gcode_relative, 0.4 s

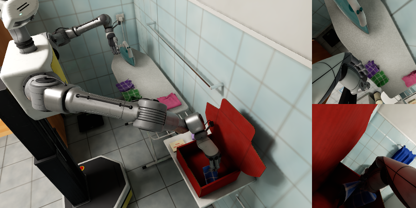R 669 -552 127, 0 -40 -92, -1 -92 40, 0, tips 17 39 136, 25 53 135, 7 53 137, -11 51 131. L 503 483 261, 0 -93 -38, 1 -38 93, 22, tips 15 -31 134, 25 -69 136, 7 -70 135, -11 -70 131. Base. Camera 283 -881 999, 24 67 -70, 92 -39 -6

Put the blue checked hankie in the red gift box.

T1 G91 G1 X0.7 Y5.9 Z-16.6 A-1.1 B0.1 C-3.4 S0.0
T2 G91 G1 X0.0 Y0.0 Z0.0 A0.0 B0.0 C0.0 S21.9
